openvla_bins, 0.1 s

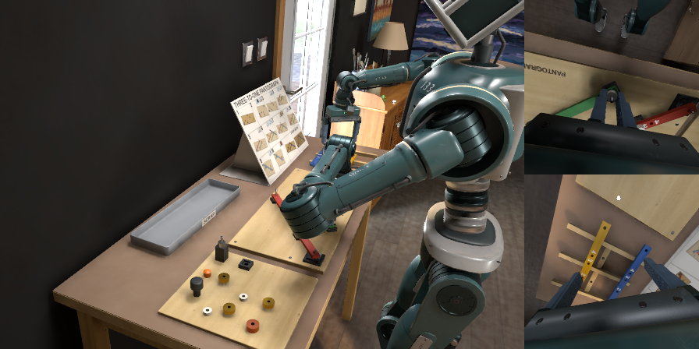R 277 -127 1551, -5 90 43, -95 9 -29, 110. L 188 120 1176, -5 90 43, -39 38 -84, 17. Base. Camera 642, 4 -90 -43

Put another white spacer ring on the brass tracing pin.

128 128 128 128 128 128 255 128 128 128 128 128 128 64 128 128 128
